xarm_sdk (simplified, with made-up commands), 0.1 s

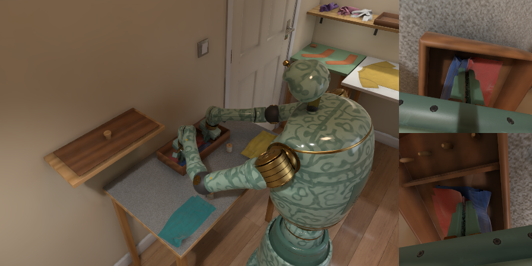R 623 -41 43, 30 0 -95, -95 0 -30, 3. L 624 153 38, 28 0 -96, 96 -1 28, 4. Base. Camera -202 892 1106, 53 -57 -63, -75 -67 -3
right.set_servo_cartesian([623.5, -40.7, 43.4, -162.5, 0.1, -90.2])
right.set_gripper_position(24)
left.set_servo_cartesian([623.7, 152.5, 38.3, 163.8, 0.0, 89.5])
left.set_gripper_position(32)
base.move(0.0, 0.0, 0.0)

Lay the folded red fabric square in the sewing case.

right.set_servo_cartesian([619.9, -40.6, 42.7, -162.5, 0.1, -90.2])
right.set_gripper_position(27)
left.set_servo_cartesian([620.1, 152.6, 38.6, 163.8, -0.1, 89.4])
left.set_gripper_position(34)
base.move(0.0, 0.2, 0.0)
